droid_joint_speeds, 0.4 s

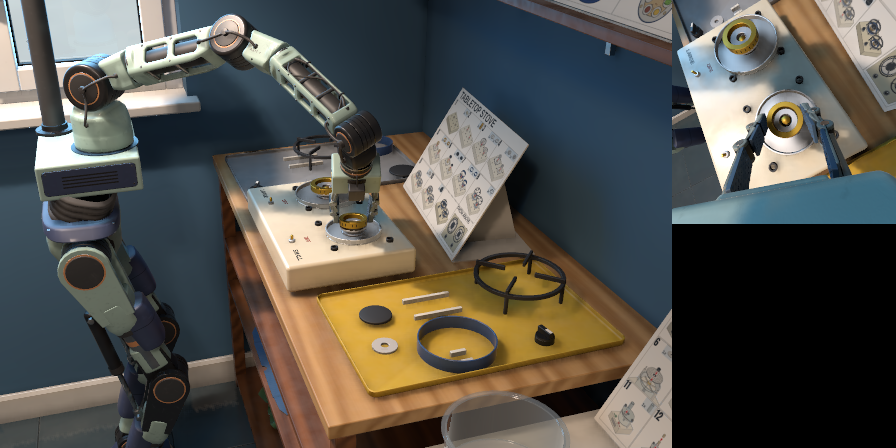R joints 30 68 -39 57 61 93 37, 520 -331 947, 14 53 -84, 97 -26 0, 59. Torso joints 415. Base. Camera 50 -1770 1667, 26 86 -44, 96 -29 -1

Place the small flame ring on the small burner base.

[0.10, 0.08, 0.07, -0.14, 0.04, 0.11, 0.02, 0.64, 0.000, 0.000, 0.000, 0.000]
